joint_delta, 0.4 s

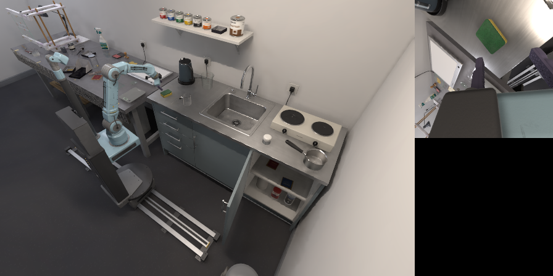R joints -2 14 1 102 -7 38 35, 603 31 560, 51 6 -86, -59 -70 -40, 72. Torso joints 459. Base. Camera -367 -1365 1558, 52 46 -72, 66 -76 -1

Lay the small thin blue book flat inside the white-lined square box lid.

R478486465423421689539500 B500500500
